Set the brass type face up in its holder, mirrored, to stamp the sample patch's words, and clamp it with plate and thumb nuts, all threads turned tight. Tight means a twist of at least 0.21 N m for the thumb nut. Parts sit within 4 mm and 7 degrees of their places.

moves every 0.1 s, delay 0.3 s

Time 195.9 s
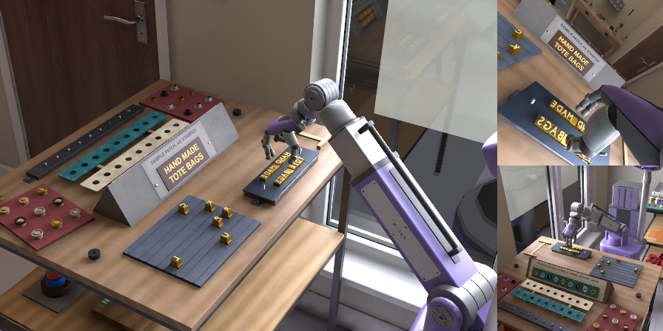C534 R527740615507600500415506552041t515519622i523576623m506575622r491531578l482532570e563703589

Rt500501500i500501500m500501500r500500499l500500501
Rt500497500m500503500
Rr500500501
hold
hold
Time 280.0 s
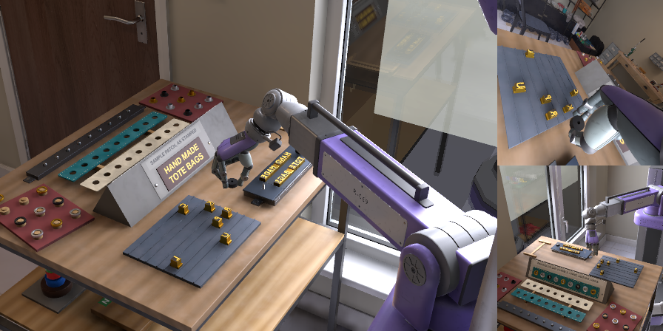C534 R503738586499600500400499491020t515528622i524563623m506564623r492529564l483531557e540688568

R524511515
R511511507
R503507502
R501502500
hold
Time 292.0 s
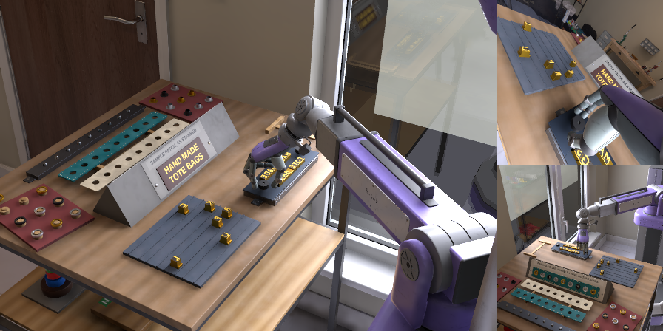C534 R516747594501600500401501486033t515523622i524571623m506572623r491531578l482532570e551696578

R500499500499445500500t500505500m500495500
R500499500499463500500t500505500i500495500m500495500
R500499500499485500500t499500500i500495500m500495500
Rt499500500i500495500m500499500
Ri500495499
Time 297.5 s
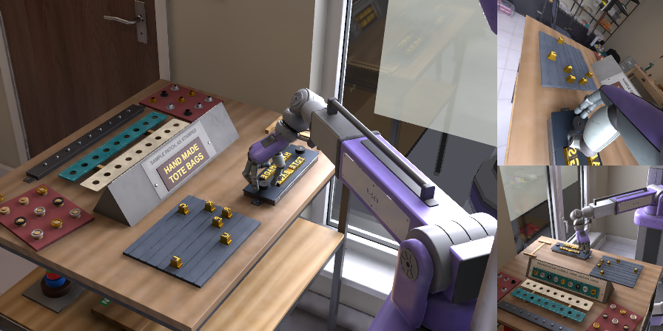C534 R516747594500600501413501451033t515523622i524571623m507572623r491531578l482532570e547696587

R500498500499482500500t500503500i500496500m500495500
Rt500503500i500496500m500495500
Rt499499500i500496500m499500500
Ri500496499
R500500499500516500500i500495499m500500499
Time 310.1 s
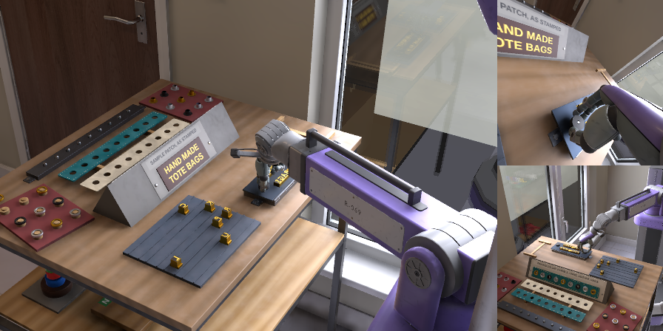C534 R515748595499600500521501598020t516530621i525563623m507566623r492528566l483530558e527696547

R503499498499558498500t499514496m499491497r500501498l501500500
R503499497498556498500
R502499497498538498500
R502499497498516498500
hold
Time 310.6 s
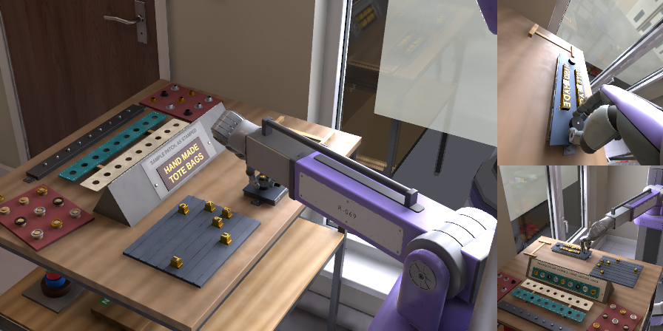C534 R516748595499600501598501522020t515528622i524562622m506564623r492529564l483531557e507696565

Rt503516495i498494499m500494498
Rt502514496i498495499m500495498
R502499498499499500500t501506498i499498499m500498499r500500499
R502499498499496500500t499500500i501500500m499500500r500499500
R501499498499481500500t500499500m500501500r499500500
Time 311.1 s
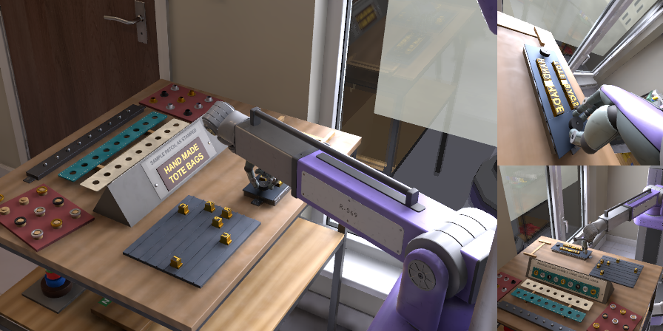C534 R516748595500600501600500508020t514528622i524562623m506563623r492529564l483531557e505696569

R501499498499463499500i500501500r500501500
R501499498500453499500t500499500m500501500
R501499499500451500500t499498500i500502500m500503500r500500499
R500499499500450500500t500496500i500505500m500506500r500500502l500500502
R500499499500450500500t500497500i499506500m500506500r499501505l499500505
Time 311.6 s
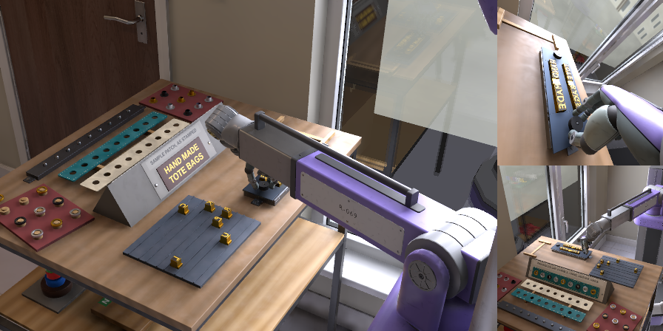C534 R516748595500600500586500551024t514525622i524565623m506565623r493529565l483531557e511696558

R501499499500450500500t501500500r499501506l499501510
R501499499500449500500r499500503l500501507
R501499499501449500500m501501500r500501503l500501503
R501499500501450500500r500501503l500501502
R501499500500450500500r500501503l500501502
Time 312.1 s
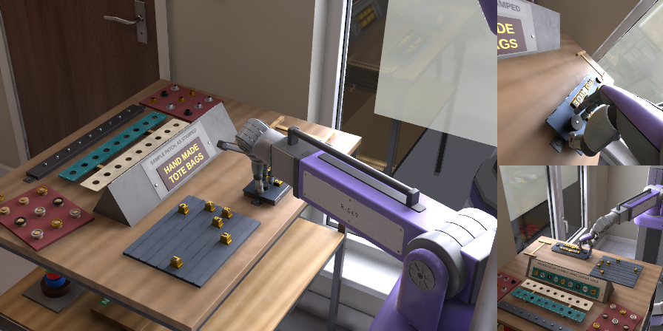C534 R516748594500600499522501598033t514523622i524571623m506571623r492530571l482531564e531696547

R501500500500450500500t500502500i500499500m500499500r499501505l500501506
R501500500500449501500t500506500i500496500m500495500
R501499500500451501500i500495500
R500498500500466501500t500505500i500495500m500495500
R500499500500485501500t500505500i500499500m499500500
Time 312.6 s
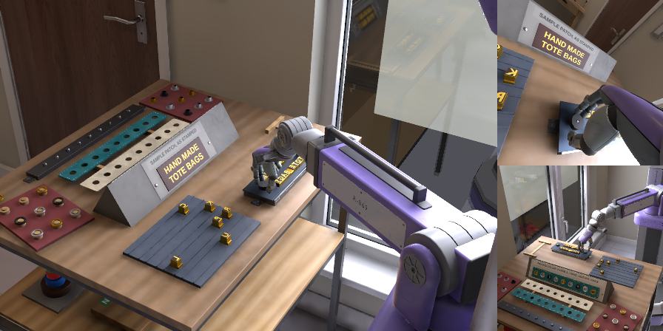C534 R516748594501600500430501571029t515526622i524570623m507570623r491531578l482532570e549696555

Rt500501500i500499500m500499500
Rt501506498i500496499m500497499r500499498l501500499
R500500500499501500500t501511496i499492499m500493498r501499496l502499497
R500500500499516500500t501515495i499490498m500491497l502499496
R500500499500536499500t501514495r500499496l502499496
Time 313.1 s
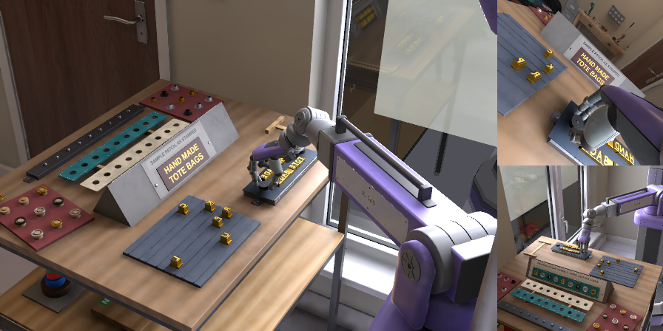C534 R516748594500600500412500547022t515530622i524567623m506567623r491532578l482532570e552696561

R501500499501547499500t502515495m500491497r500499496l502499496
R501500500501550500500t505515495r500499496l501499496
R501500500500550500500r500499496l501499496
R502500500500550499500t506515495r500499496l501500497
R502500500501550499500i498491498r500499496l501500497
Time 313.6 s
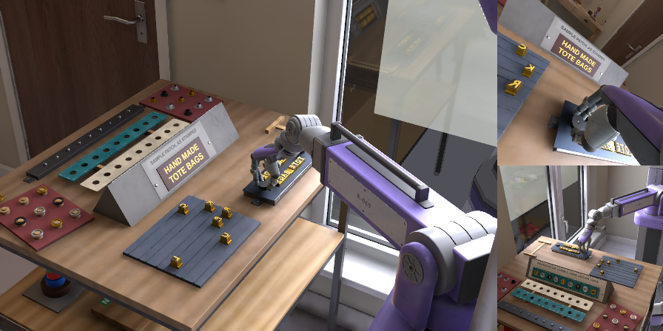C534 R516748594500600499447501585020t512531622i525565623m507567623r492530573l484530564e544696550

R502500500501551499500t506515495r500499496
R501499501500552499500t507515495i497490498r500499496l500500498
R501499501500551499500
R501500500500550499500t509516495m499494498r500500496l500501499
R501500500500550500500
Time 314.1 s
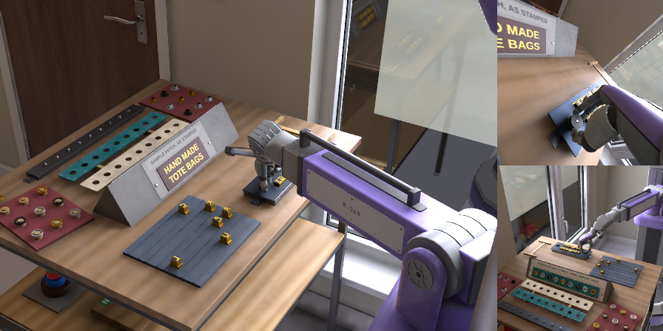C534 R516748594500600500535500594019t512531622i525566623m507565623r492529568l484530559e523696548

R501499501499551500500
R500500502499550500500t511517494m500498499r500501497l500501500
R500500502499534499500
hold
R501499503499503500500
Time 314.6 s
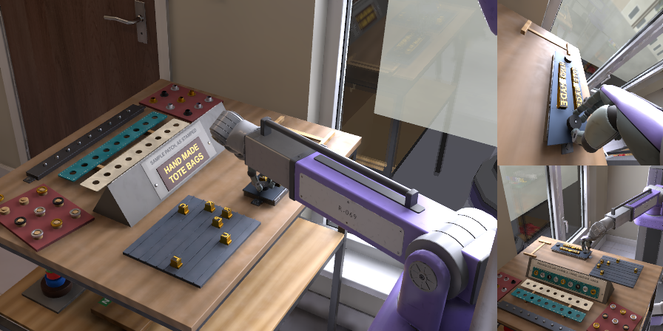C534 R516748594500600501596500529017t509531621i524564623m506561622r492528565l483531557e506696565

hold
Rt513513496i498493498m500498499
R501500503499499501500t506505499i499497500m500499500r500500499
R501500503500497501500t501500500i500501500m500501500r500500501
R501499503500496501500t501499500r499500500
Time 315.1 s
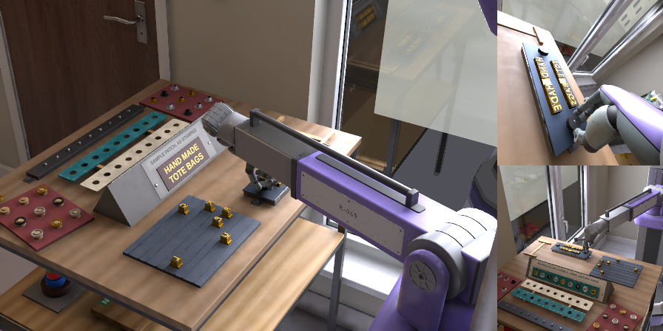C534 R516748593501600500600499508015t508532621i523564623m506560621r492529564l483531556e504697568

R500500502500495501500i500501500m500502500r500500499
R500500502499481501500t502500500i500501500m500502500r500500499
R500500501499463501500t503499500i500503500m500503500
R501500501500453501500t505494500i500506499m500507500r500500503l500500502
R501500500500451500500t508492500i500506499m500509501r499501505l500500504
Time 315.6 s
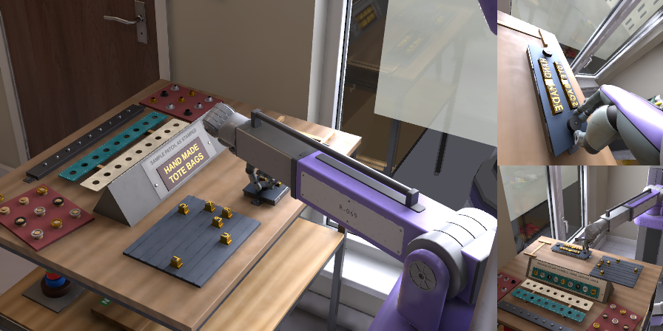C534 R516748594500600500595500530020t505529621i523566623m506563621r492529564l483531557e506697565

R500499499500449500500t509492501i500504500r499500505l500500509
R500499499500450501500t505497501m500503501r499500503l500500506
R500499499500450501500t501500501m500501501r500500506l500501508
R501500500500451501500t499502500m500502501r500500505
R501500500500451502500r500501503l500501506
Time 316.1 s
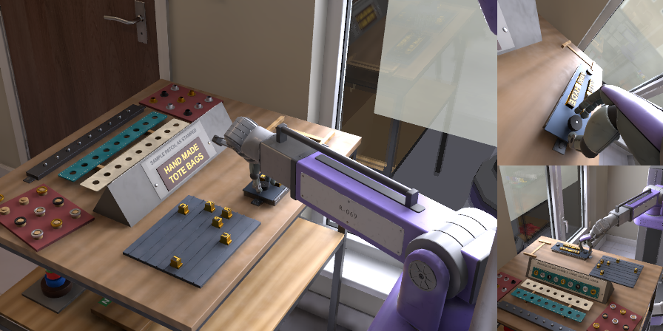C534 R516748594501600499544500590036t515520622i523572623m506570622r492529571l482531563e523696549

R501499500500450502500t500501500r500501502l500501502
R500498500500450502500r500501502l500501502
R500499500500450502500
R500499501500450502500
R500498501500451502500
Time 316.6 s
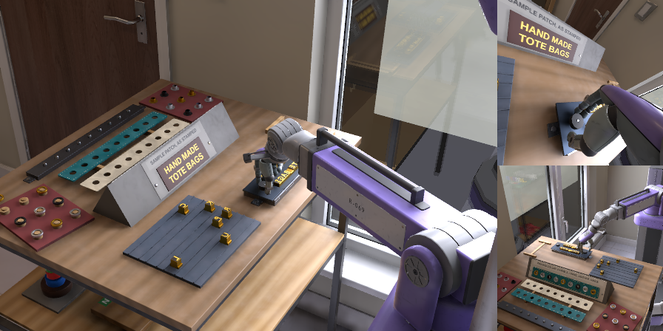C534 R516748594502600499457502590035t515522622i523572623m506572623r492531577l482532569e543696549

R500498501500450502500
R500499500500451502500t500501500i500499500m500499500
R500499500499466502500
R500500501499486501500
hold
